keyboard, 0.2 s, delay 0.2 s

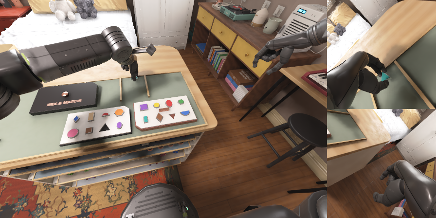R 396 273 417, 0 100 -1, -61 1 79, 24, tips 15 20 124, 15 74 126, 6 43 74, -10 40 66, -22 39 60. L -126 375 475, 0 100 0, 8 0 -100, 16, tips 16 -29 125, 24 -62 126, 7 -58 126, -10 -40 62, -21 -39 56. Base. Camera 417, 3 80 60, 100 -3 0

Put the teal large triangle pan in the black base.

R> s1 L> a12 r3 s48 q1 x16 ring 0 -1 -2 little -1 0 -1
